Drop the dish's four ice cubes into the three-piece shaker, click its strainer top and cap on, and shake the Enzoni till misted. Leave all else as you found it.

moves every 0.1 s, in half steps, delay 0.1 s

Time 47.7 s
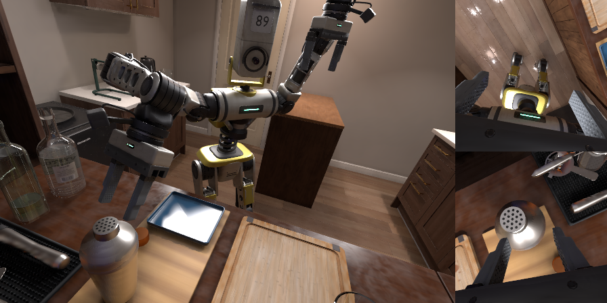C528 R457573321473584454414500551058e427532402 L567517420500600500412500452110e586497480

R503578564502484501500e442578520
R503578562501484498500
R502572559501486498500
R503566553502488501500
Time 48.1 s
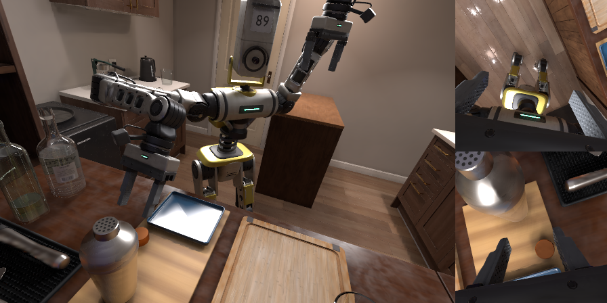C528 R457589335479585451408500540058e414549408 L567517420500600500412500452110e586496480

R505552541502490501500
R503536529500494500500
R500518517500498500500
hold
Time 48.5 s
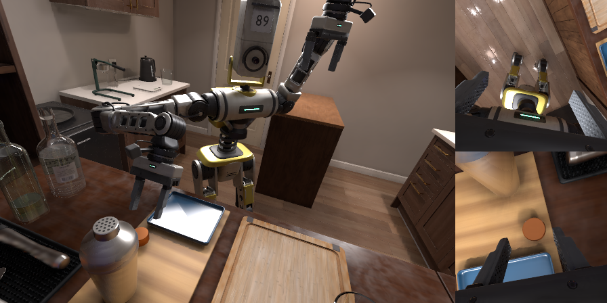C528 R458600344483585450406500533058e410572411 L567517420500600500413500452110e586496480

hold
hold
R497520490
R495538481
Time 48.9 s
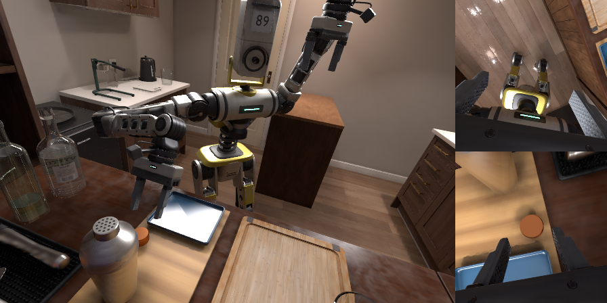C528 R458601345483585450406500533058e410574411 L567517420500600500413500452110e586496480

R494544476
R494542476
R494538478
R494532483
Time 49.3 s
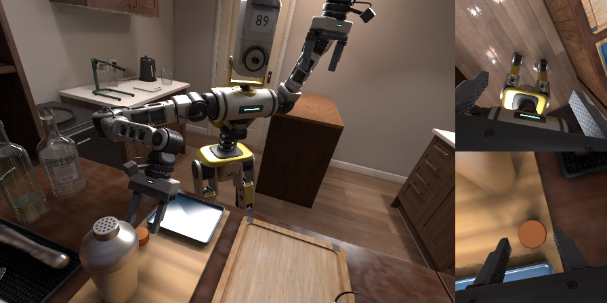C528 R457610340482585450406500533058e410574411 L567517420500600500413500452110e586496480

R497518490
R500504496
hold
R500498500500500500460
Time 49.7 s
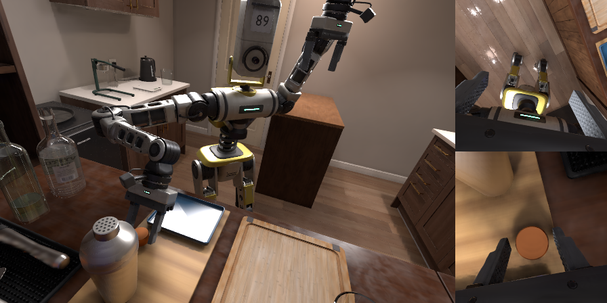C528 R456615338482585450406500533058e410573411 L567517420500600500413500452110e586496480

R500500500500500500460
R500500500500500500460
R500500500500500500490
R500500500500500500490
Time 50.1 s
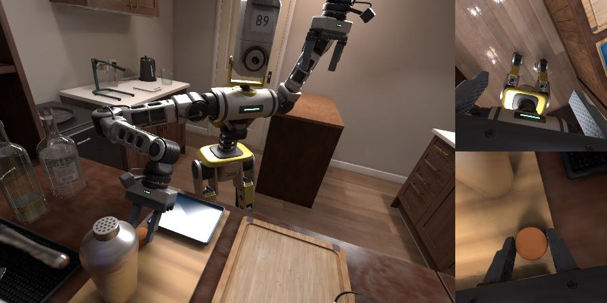C528 R456615338482585450406500533042e410573411 L567517420500600500413500452110e586496480

R500500500500500500490
hold
hold
hold
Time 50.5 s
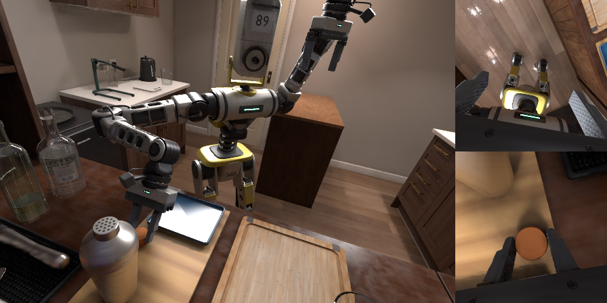C528 R456615338482585450406500533042e410573411 L567517420500600500413500452110e586496480

hold
R500478500
R500454500
R502434501
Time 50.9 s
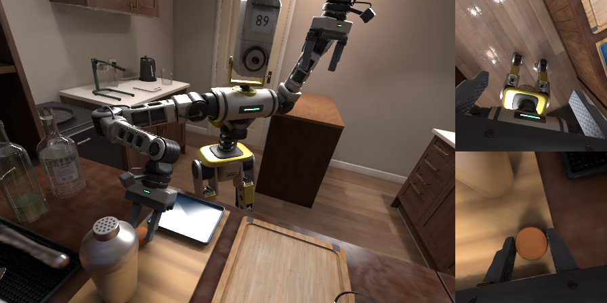C528 R456613338482585450406500533042e410572411 L567517420500600500412500452110e586496480

R501420498
R500408496
R502404490e509416499
R502404484
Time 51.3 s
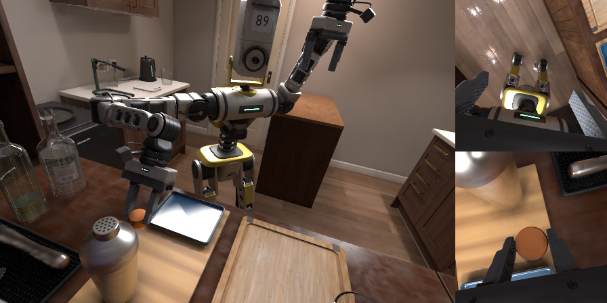C528 R456596337482585450406500533042e411560410 L567517420500600500413500452110e586496480

R503408477
R505412465
R508418454
R510436444
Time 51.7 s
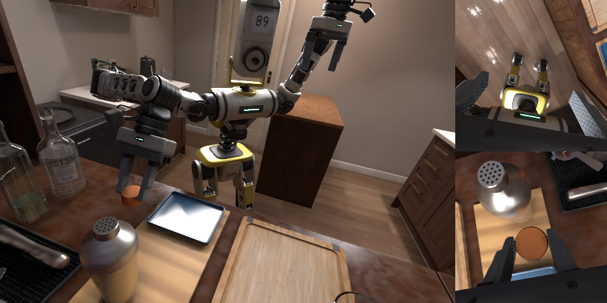C528 R457577333482585450406500533042e416541409 L567517420500600500413500452110e586497480

R512458438
R510480444
R507496455
R503502475
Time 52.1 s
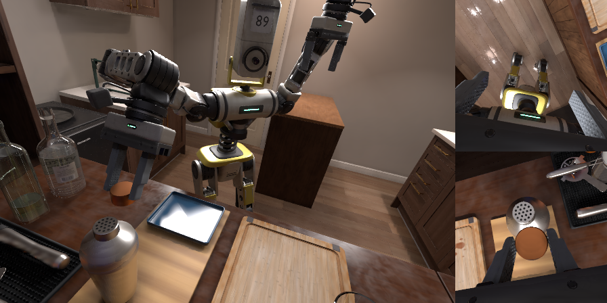C528 R459565321483585450406500533042e427529405 L567517420500600500413500452110e586497480

hold
hold
hold
hold
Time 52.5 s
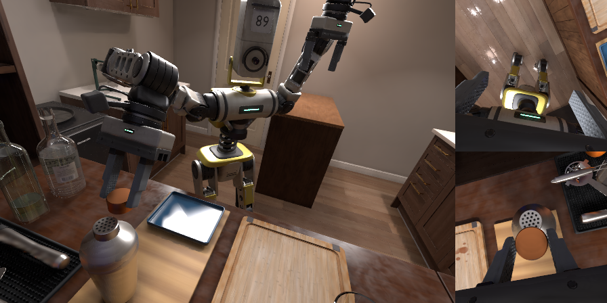C528 R459565316483585450406500533042e429528403 L567517420500600500412500452110e586497480

hold
R493504484
R487506467
R488508461
R490508466
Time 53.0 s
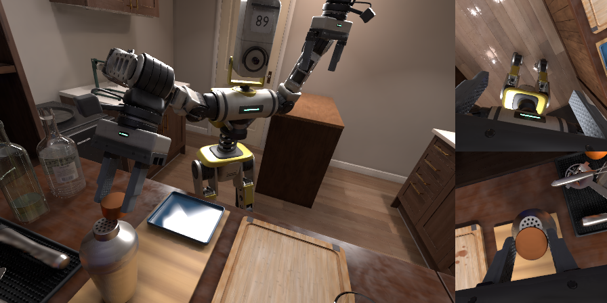C528 R458566313483585450406500533042e431529402 L567517420500600500413500452110e586497480

R493504480
hold
hold
hold
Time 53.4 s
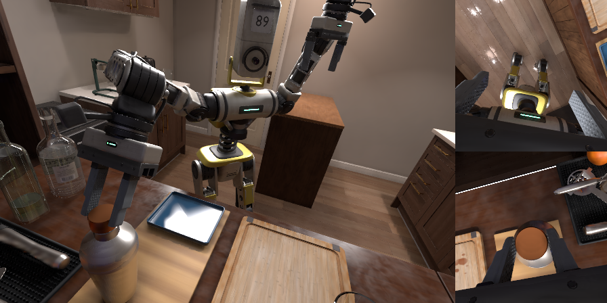C528 R456567308483585450406500533042e433529399 L567517420500600500412500452110e586497480

R500504500
R500510500
R500512500
R500514500
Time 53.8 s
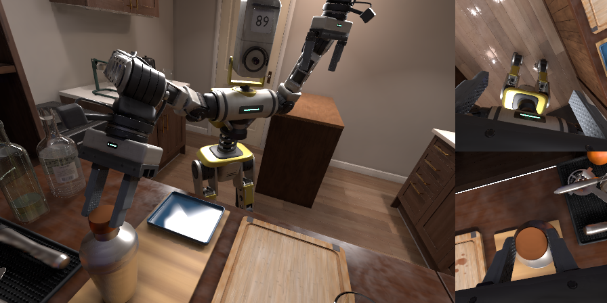C528 R456567308483585450406500533042e433529399 L567517420500600500413500452110e586497480

R499514502
R499516502
R500514500
R500512500
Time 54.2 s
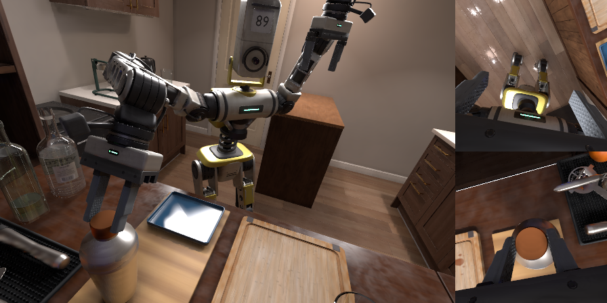C528 R456571308482585450406500533042e432530399 L567517420500600500413500452110e586497480

R500506500
R500504500
hold
hold
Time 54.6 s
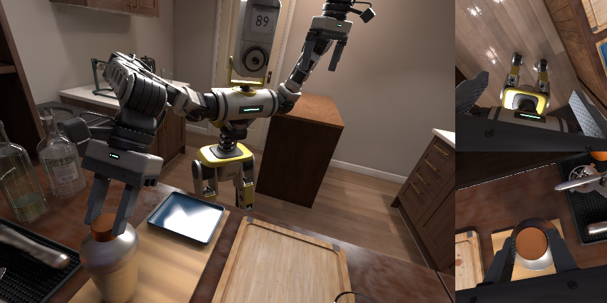C528 R456572308483585450406500533042e432531399 L567517420500600500413500452110e586497480

R500510500
R500516500
R500522500
R498526499
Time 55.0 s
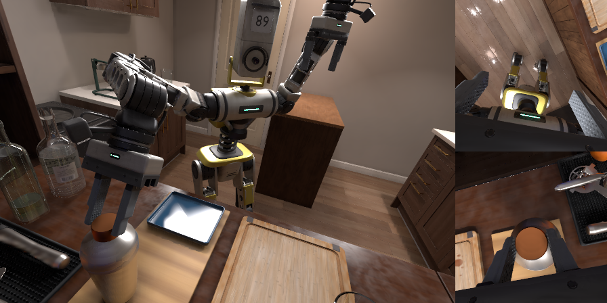C528 R456572308482584449406500533042e431531399 L567517420500600500412500452110e586497480

R498526499
R500524500
R500518500e498510495
R500510500
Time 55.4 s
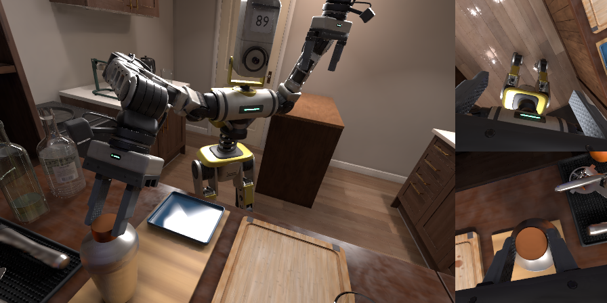C528 R456572308482583448406501533042e431531399 L567517420500600500412500452110e586497480

R498502499
R500496500
R500494500
hold
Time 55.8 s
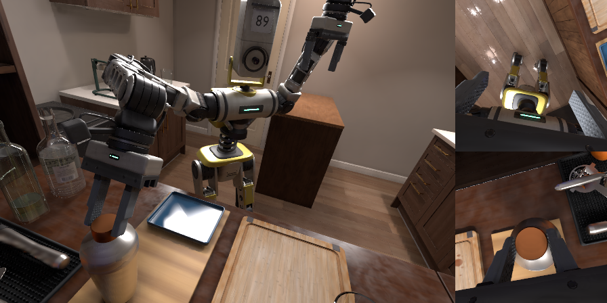C528 R456573308483585450406500533042e431531399 L567517420500600500413500452110e586497480

hold
hold
R502500501
R502504501
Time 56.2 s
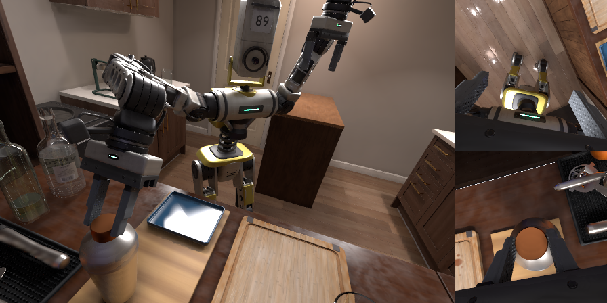C528 R456572308483585450406500533042e432531399 L567517420500600500413500452110e586497480

hold
R500504500500500500524
hold
hold
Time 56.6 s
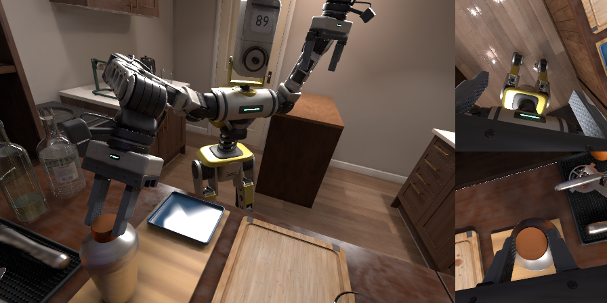C528 R456573308482585450406500533050e431531399 L567517420500600500412500452110e586497480

hold
hold
hold
R503504519490500504522
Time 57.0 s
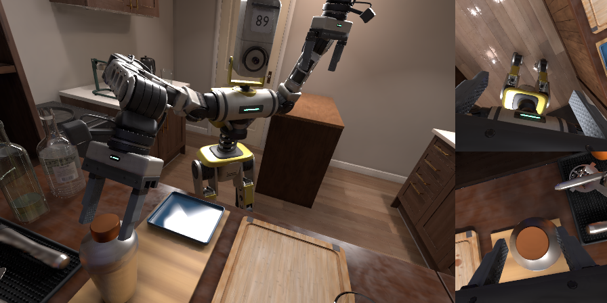C528 R456573308482585450406500533066e431531399 L567517420500600500413500452110e586497480

R510512539477500508540
R513526544465500512500
R512540539458500513500
R510546528453500516500e463548511
